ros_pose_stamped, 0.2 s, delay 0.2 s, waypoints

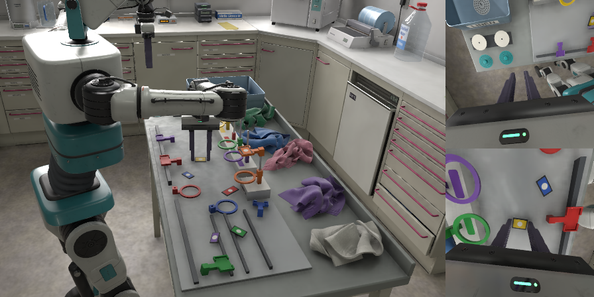R 415 -68 21, 0 0 -100, -88 48 0, 44. L 400 329 255, 0 0 -100, -31 -95 0, 24. Base. Camera -183 -1126 738, 48 73 -49, 85 -53 3
right_pose: {position: {x: 0.4149, y: -0.0683, z: 0.0210}, orientation: {x: 0.509, y: -0.861, z: 0.001, w: 0.001}}
right_gripper: {position: 0.0442}
left_pose: {position: {x: 0.3997, y: 0.3294, z: 0.2549}, orientation: {x: -0.988, y: 0.157, z: -0.001, w: 0.001}}
left_gripper: {position: 0.0242}
base: {forward: 0.0000, left: 0.0000, turn_left: 0.000}

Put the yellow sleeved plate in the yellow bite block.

right_pose: {position: {x: 0.4149, y: -0.0683, z: 0.0260}, orientation: {x: 0.508, y: -0.861, z: 0.002, w: 0.001}}
right_gripper: {position: 0.0374}
left_pose: {position: {x: 0.3993, y: 0.3295, z: 0.2549}, orientation: {x: -0.988, y: 0.157, z: -0.001, w: 0.001}}
